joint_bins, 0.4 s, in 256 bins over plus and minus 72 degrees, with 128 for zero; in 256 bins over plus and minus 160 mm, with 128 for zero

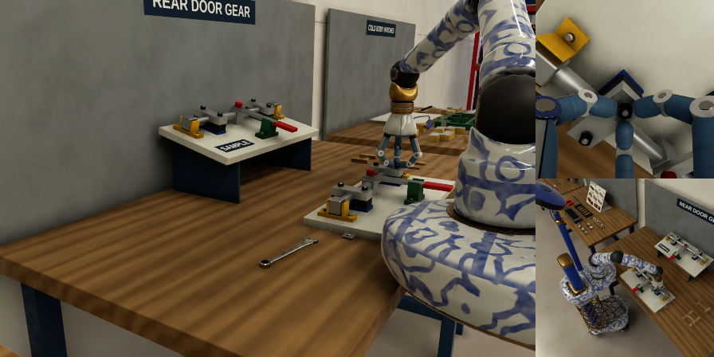R joints 78 50 35 85 -32 55 -143, 363 -442 70, 0 0 -100, -32 95 0, 19, tips 0 -17 133, 15 9 132, -15 8 133. Torso joints 579. Base. Camera -4 796 376, 52 -81 -26, -84 -54 0

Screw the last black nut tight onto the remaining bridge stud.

130 129 132 128 124 129 108 33 128 128 128 128 128 128 128 128 128 128 128 128 128
